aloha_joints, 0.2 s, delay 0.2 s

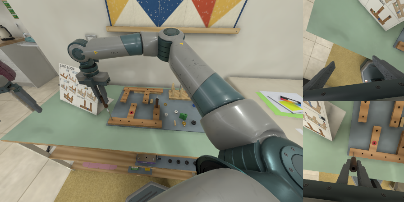R joints 104 14 -97 88 -76 87 -74, 612 5 208, 0 0 -100, -54 -84 0, 21. L joints 107 49 -96 92 102 -97 43, 632 337 251, 0 0 -100, 0 -100 0, 128. Torso joints 662. Base. Head -28 43. Camera 127 -38 592, 64 -34 -69, -47 -88 0
[1.873, 0.852, -1.673, 1.602, 1.773, -1.690, 0.753, 1.00, 1.819, 0.241, -1.692, 1.542, -1.329, 1.516, -1.291, 0.17, 0.662, 0.000, 0.000, 0.000, -0.488, 0.756]

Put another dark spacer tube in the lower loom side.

[1.872, 0.852, -1.673, 1.602, 1.773, -1.690, 0.753, 1.00, 1.804, 0.242, -1.700, 1.550, -1.344, 1.503, -1.286, 0.00, 0.662, 0.000, 0.000, 0.000, -0.487, 0.756]
